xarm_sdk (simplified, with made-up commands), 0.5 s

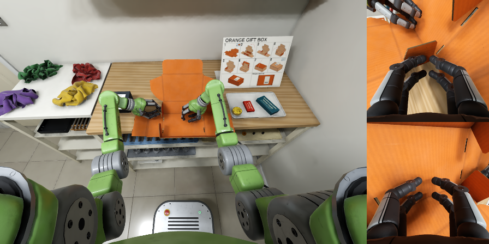R 586 -19 907, 4 46 -89, 5 88 47, 18, tips 19 -19 148, 18 15 147, -18 16 147, -18 -20 148. L 615 149 927, 27 -72 -64, -52 45 -73, 5, tips 18 10 146, 18 -11 146, -18 -10 147, -18 10 146. Base. Head 0 56. Camera 104 2 1572, 56 0 -83, 0 -100 0
right.set_servo_cartesian([585.6, -19.3, 906.6, 152.3, 0.6, 176.3])
right.set_gripper_position(124)
right.move_thumb(18.7, -18.9, 147.5)
right.move_index(18.4, 15.5, 147.0)
right.move_middle(-18.4, 15.7, 146.8)
right.move_ring(-18.4, -20.0, 148.3)
left.set_servo_cartesian([615.1, 149.5, 927.2, -131.2, -14.4, -147.0])
left.set_gripper_position(34)
left.move_thumb(18.3, 10.1, 146.3)
left.move_index(18.4, -11.0, 146.5)
left.move_middle(-18.4, -9.9, 146.6)
left.move_ring(-18.4, 9.9, 146.1)
base.move(0.0, 0.0, 0.0)
head.move(0.1, 56.0)

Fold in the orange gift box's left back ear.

right.set_servo_cartesian([581.2, -24.2, 888.6, 151.7, 0.1, 176.8])
right.set_gripper_position(161)
right.move_thumb(18.7, -23.8, 149.5)
right.move_middle(-18.4, 15.8, 146.7)
right.move_ring(-18.4, -16.6, 147.3)
left.set_servo_cartesian([610.1, 143.4, 931.2, -131.3, -11.1, -152.8])
left.set_gripper_position(43)
left.move_thumb(18.3, 10.3, 146.4)
left.move_index(18.4, -11.1, 147.9)
left.move_middle(-18.4, -10.3, 146.1)
left.move_ring(-18.4, 10.3, 146.3)
